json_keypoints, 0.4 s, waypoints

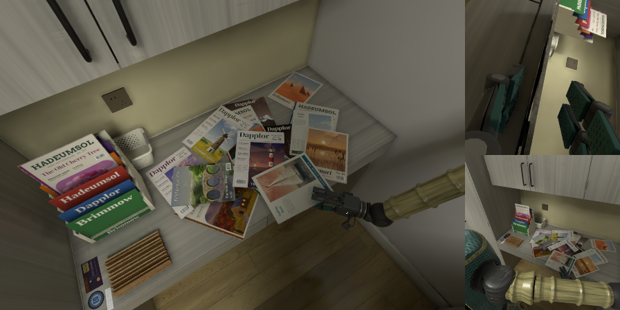R 574 -338 11, 72 70 1, -1 0 100, 52. Base. Camera 340 66 909, 52 -20 -83, -46 -89 -7
{"arm": {"points": [487.6, -421.8, 10.1, 574.2, -338.2, -24.9, 573.4, -338.4, 47.2]}, "base": [0.0, 0.0, 0.000]}

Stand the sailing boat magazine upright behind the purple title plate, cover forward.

{"arm": {"points": [450.3, -271.1, 10.6, 566.4, -239.4, -24.2, 565.6, -239.5, 48.0]}}
